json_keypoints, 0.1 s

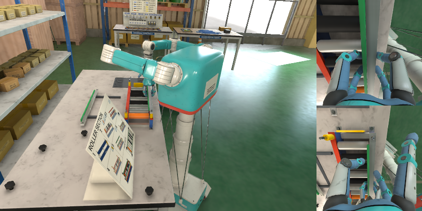R 387 -76 1034, 0 0 -100, -99 11 0, 32, tips 0 -23 123, 92 0 112, 0 23 123, -94 0 111. L 278 52 958, -5 -3 -100, -11 -99 3, 37, tips 0 26 122, 24 0 122, 0 -25 122, -25 0 122. Base. Camera -448 1084 1586, 46 -74 -49, -83 -56 6
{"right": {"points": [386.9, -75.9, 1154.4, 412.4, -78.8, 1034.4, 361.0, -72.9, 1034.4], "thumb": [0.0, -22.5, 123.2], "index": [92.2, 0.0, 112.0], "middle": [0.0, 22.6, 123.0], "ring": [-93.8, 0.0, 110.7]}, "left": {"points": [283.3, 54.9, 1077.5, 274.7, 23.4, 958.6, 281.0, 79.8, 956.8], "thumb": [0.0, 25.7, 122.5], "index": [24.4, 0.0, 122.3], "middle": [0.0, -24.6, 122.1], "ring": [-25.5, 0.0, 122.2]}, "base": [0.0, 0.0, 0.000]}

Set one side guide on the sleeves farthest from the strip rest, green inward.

{"right": {"points": [387.1, -75.7, 1154.4, 412.8, -78.7, 1034.3, 360.9, -72.8, 1034.4], "index": [96.1, 0.0, 108.1], "middle": [0.0, 23.3, 122.6], "ring": [-96.9, 0.0, 107.6]}, "left": {"points": [284.0, 55.0, 1077.3, 276.2, 30.0, 958.2, 281.1, 73.4, 956.8], "thumb": [0.0, 25.7, 121.4], "index": [23.4, 0.0, 122.3], "middle": [0.0, -23.6, 122.1], "ring": [-24.5, 0.0, 122.2]}, "base": [0.2, 0.0, 0.000]}
